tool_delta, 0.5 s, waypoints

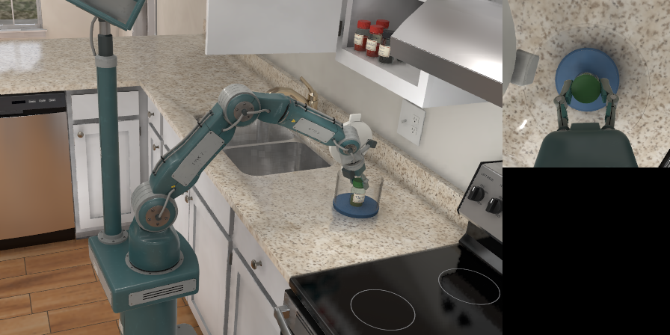R 396 845 1705, 36 86 36, 71 -1 -70, 38. Camera 930, 3 43 90, 100 -6 0

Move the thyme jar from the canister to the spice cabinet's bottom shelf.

R509501482500500500462
